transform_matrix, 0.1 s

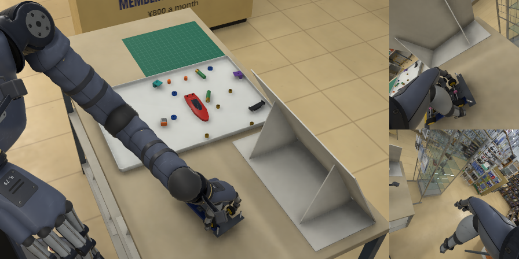R 472 -189 468, 0 0 -100, 100 0 0, 96, tips 15 -12 123, 21 106 124, 4 106 125, -13 107 122, -28 104 102. L 565 226 37, 0 0 -100, -45 -89 0, 53, tips 15 -1 125, 15 -93 125, 6 -44 74, -10 -40 64, -22 -40 58. Base. Camera 789 -418 1010, -30 65 -70, 91 42 0
right matrix: 0.001 1.000 -0.001 0.472 1.000 -0.001 0.000 -0.189 0.000 -0.001 -1.000 0.468; gripper: 0.096; thumb: 0.015 -0.012 0.123; index: 0.021 0.106 0.124; middle: 0.004 0.106 0.125; ring: -0.013 0.107 0.122; little: -0.028 0.104 0.102
left matrix: 0.894 -0.447 -0.002 0.565 -0.447 -0.894 -0.001 0.226 -0.002 0.002 -1.000 0.037; gripper: 0.053; thumb: 0.015 -0.001 0.125; index: 0.015 -0.093 0.125; middle: 0.006 -0.044 0.074; ring: -0.010 -0.040 0.064; little: -0.022 -0.040 0.058
base: 0.000 0.000 0.000

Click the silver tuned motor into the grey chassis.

left matrix: 0.894 -0.447 -0.002 0.564 -0.447 -0.894 -0.001 0.228 -0.001 0.002 -1.000 0.052; thumb: 0.015 0.000 0.125; ring: -0.010 -0.040 0.065; little: -0.022 -0.040 0.059
